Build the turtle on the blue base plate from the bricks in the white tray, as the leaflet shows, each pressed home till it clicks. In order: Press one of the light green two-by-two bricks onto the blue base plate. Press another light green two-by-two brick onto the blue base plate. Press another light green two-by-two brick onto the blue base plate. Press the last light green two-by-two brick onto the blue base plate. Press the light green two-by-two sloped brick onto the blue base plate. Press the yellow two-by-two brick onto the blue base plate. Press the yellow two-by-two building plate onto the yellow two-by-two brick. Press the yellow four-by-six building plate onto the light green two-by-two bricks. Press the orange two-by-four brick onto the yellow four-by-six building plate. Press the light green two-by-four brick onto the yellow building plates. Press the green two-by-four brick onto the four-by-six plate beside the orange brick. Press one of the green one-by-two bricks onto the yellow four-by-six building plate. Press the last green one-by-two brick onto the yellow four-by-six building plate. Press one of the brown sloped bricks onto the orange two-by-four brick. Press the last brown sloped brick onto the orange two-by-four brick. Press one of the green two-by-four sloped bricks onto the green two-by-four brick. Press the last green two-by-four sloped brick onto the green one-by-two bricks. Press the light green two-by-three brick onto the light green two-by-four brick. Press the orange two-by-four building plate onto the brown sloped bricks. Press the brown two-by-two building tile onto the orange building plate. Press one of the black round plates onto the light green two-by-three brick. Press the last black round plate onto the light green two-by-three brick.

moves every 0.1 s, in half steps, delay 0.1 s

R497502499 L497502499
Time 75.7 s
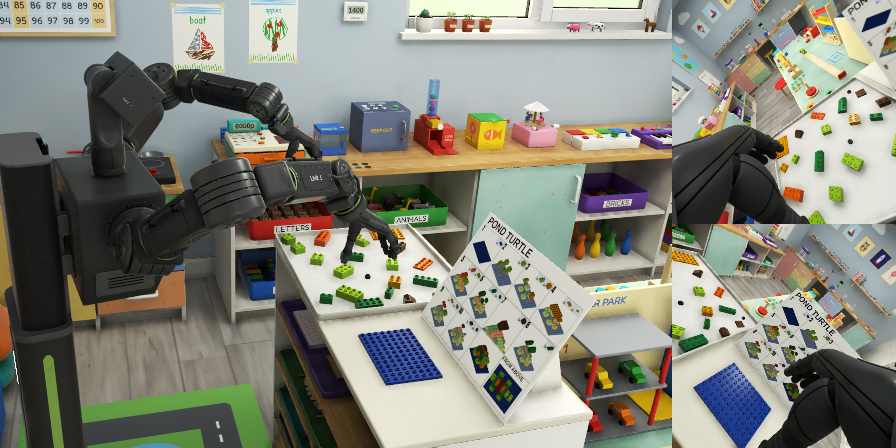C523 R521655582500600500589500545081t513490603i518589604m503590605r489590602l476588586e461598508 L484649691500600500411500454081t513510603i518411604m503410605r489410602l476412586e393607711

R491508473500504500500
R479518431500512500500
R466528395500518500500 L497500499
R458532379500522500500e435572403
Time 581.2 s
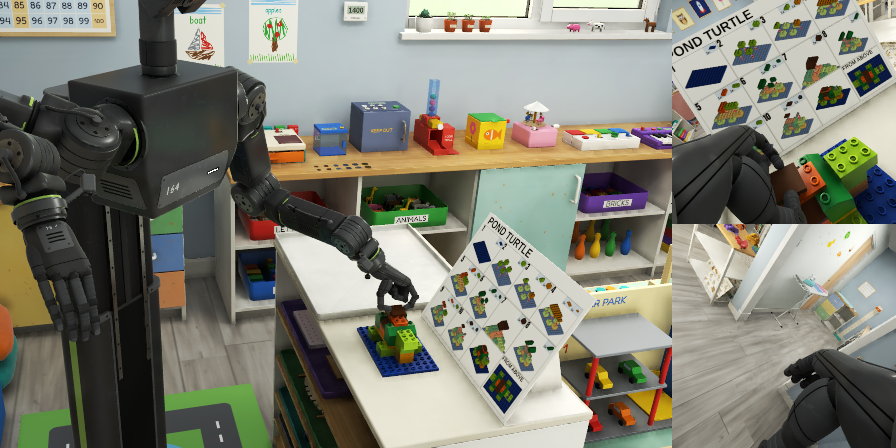C523 R421617454500600500563500422081t513490603i518589604m503590605r489590602l476588586e340554500 L542700605508597476403501475016t514481591i514441592m505462553r492464547l482465543e459655660

hold
L500508500
L498508501
L498510501
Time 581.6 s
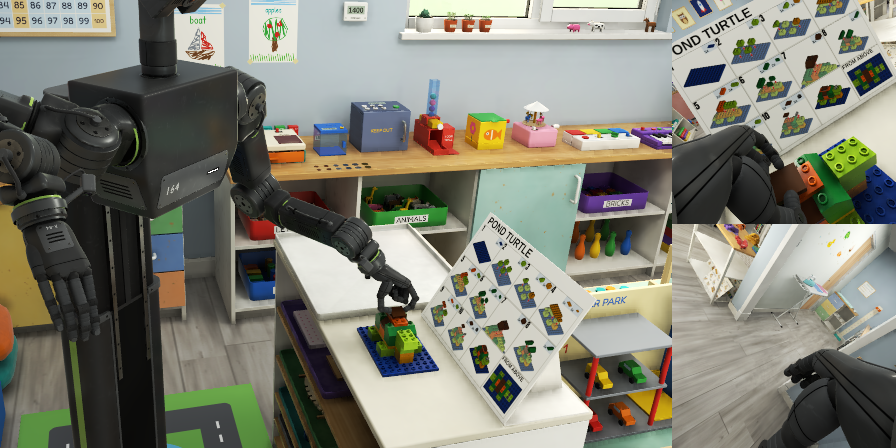C523 R421617454500600500563501422081t513490603i518589604m503590605r489590602l476588586e340554500 L542701604508597476403501475016t514481591i514441592m505462553r492464547l482465543e459655659

L499510503
L501510502
L501510502
Lt500494498i502508497
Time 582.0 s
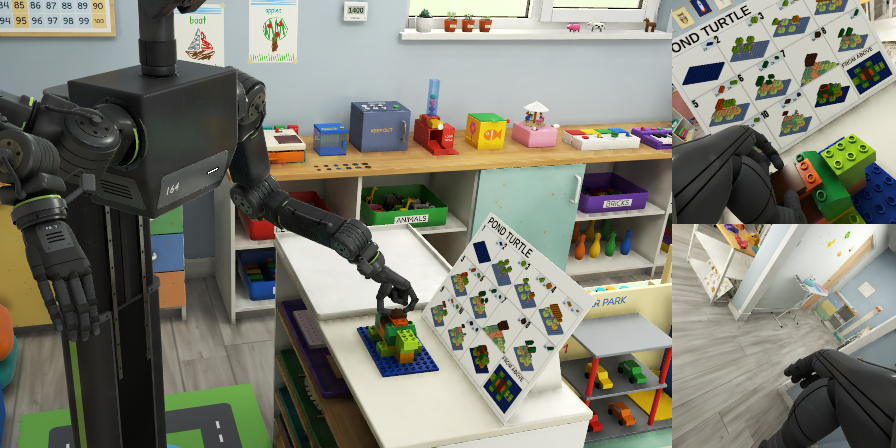C523 R421617454500600500563500422081t513490603i518589604m503590605r489590602l476588586e340554500 L542702604508597475403501475016t514481591i514441592m505462553r492464547l482465543e458655659

Lt500491497i502511496
Lt500488496i502513495
Lt500486495i502515494
Lt501484494i503517492
Lt501483493i503518491
Lt500491497i501510496
Lt499500500i499500500
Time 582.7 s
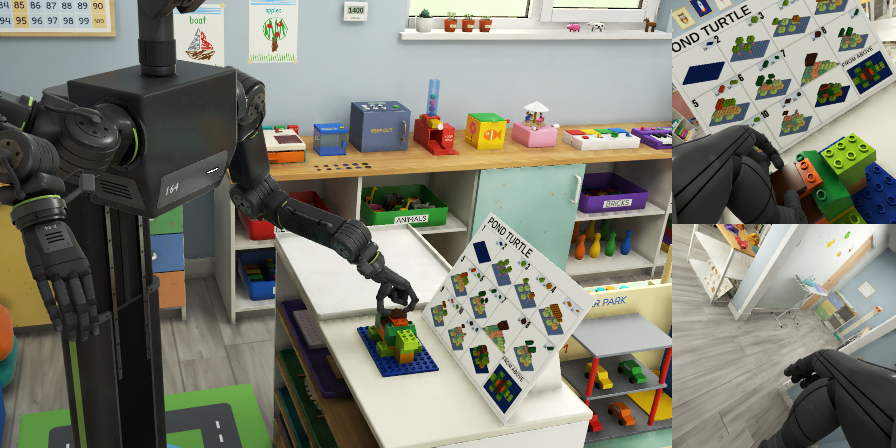C523 R421617454500600500563500422081t513490603i518589604m503590605r489590602l476588586e340554500 L542702605508597475403501475016t515481590i514441592m505462553r492464547l482465543e458655659

Lt500501500i500499500
Lt500502500i500498500
Lt500503500i500497500
Lt500504500i500497500
Li500497500
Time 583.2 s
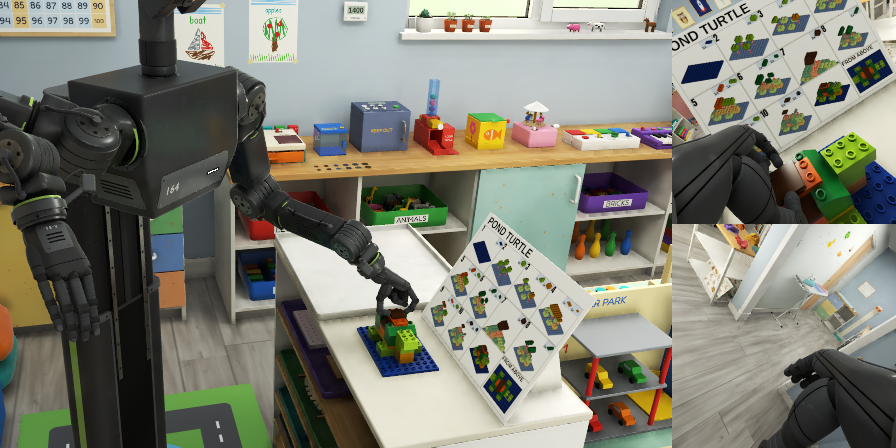C523 R421617454500600500563501422081t513490603i518589604m503590605r489590602l476588586e340554500 L542703605508597476403501475019t515483590i514439592m505462553r492464547l482465543e458656658

Lt499501500m500501503r500500501l500501502
Lm500500505r500503503l500501503
Lm500500505r500502505l501502505
Lm500500505r500501503
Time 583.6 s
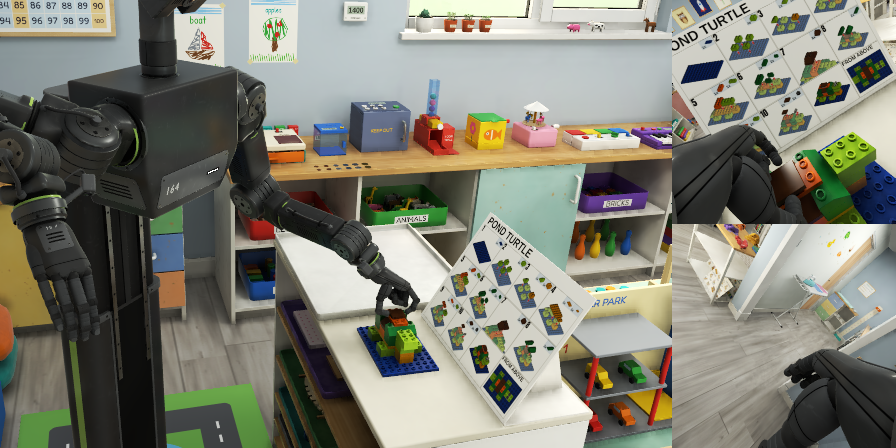C523 R421617454500600500563500422081t513490603i518589604m503590605r489590602l476588586e340554500 L542703605508597476403501475023t514485590i514436592m505463556r492465548l481466544e458656658

Lm500501504r500500502l500500503
L500496500m500501504r500500502l500500501
L500486500l500500502
L500482500r500500502
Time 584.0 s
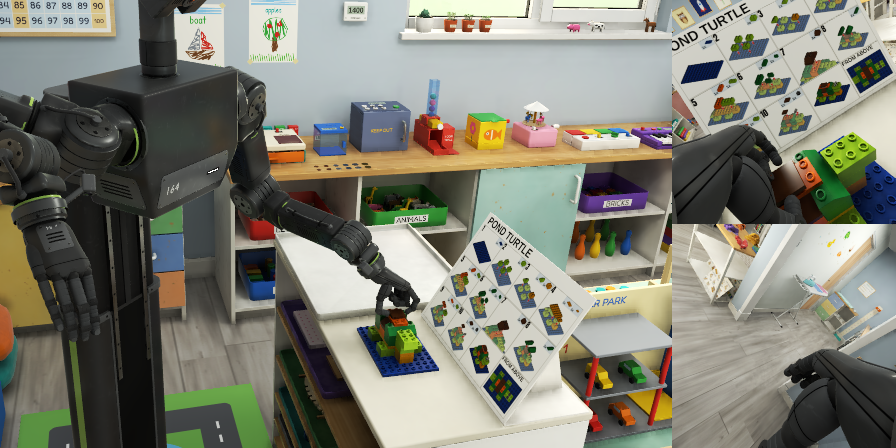C523 R421617454500600500563500422081t513490603i518589604m503590605r489590602l476588586e340554500 L542703605508597476403501475022t514485590i514436592m505463561r492466552l482467548e458656658

Lr500500502
L499496503
hold
hold
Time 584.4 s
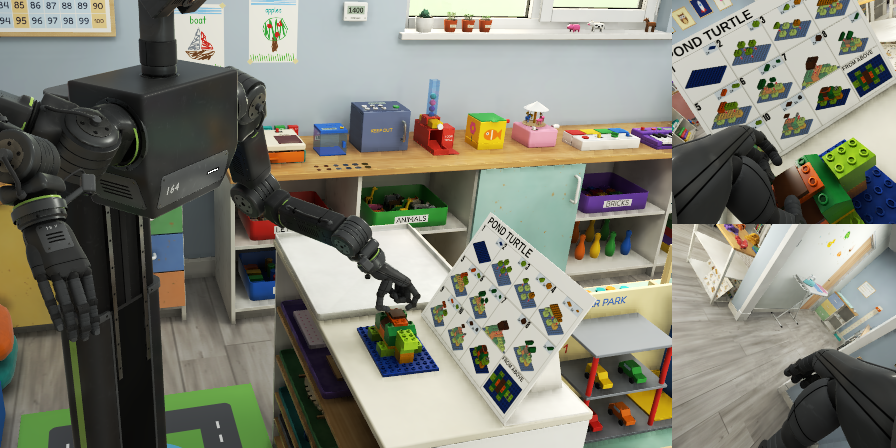C523 R421617454500600500563500422081t513490603i518589604m503590605r489590602l476588586e340554500 L542700604508597476403501475022t514485590i514436592m505464562r492467555l482467550e459655659

hold
L500502500t500498500i500503500
Lt500496500i500505500
L500500500i500505500
L501500502t500496500i500505500
